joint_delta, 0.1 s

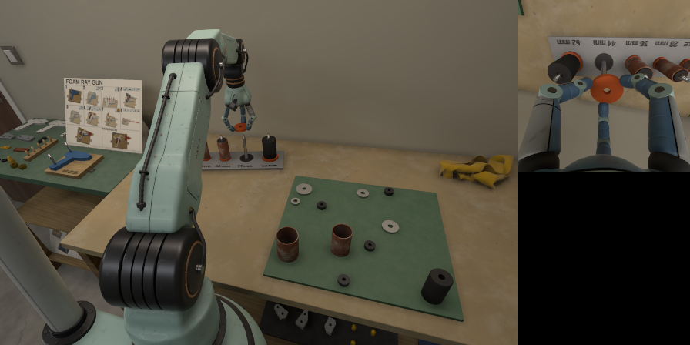R joints -11 49 53 -1 71 -61, 641 126 158, 1 0 -100, 30 95 0, 46, tips 0 -27 147, 30 18 146, -27 15 146. Torso joints 300. Base. Camera -204 -253 664, 73 29 -62, 30 -95 -9

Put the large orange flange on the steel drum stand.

R504508513500479496485t500504499i493497498m506497498 B500500500
